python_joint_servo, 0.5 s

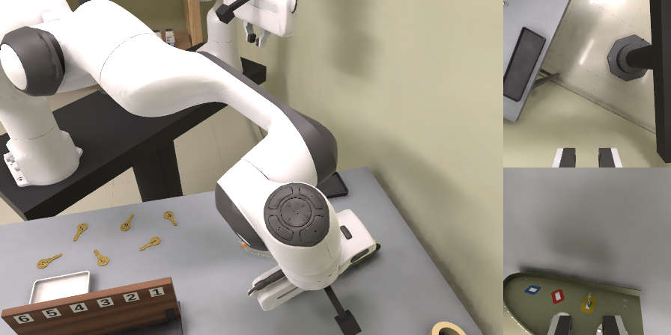R joints 7 60 -11 55 34 69 16, 843 -275 877, 0 37 -93, -46 -82 -33, 26. L joints 15 -7 22 125 9 60 -68, 466 34 1088, -2 -11 -99, -98 17 0, 20. Camera 966 -609 1435, -46 58 -67, 78 63 0
right.servo_j([0.127, 1.051, -0.185, 0.954, 0.587, 1.200, 0.278])
right.gripper.move(0.026)
left.servo_j([0.256, -0.127, 0.379, 2.173, 0.165, 1.045, -1.192])
left.gripper.move(0.020)

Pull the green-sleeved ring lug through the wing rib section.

right.servo_j([0.082, 1.221, -0.139, 0.728, 0.593, 1.333, 0.306])
left.servo_j([0.256, -0.128, 0.379, 2.174, 0.166, 1.046, -1.193])
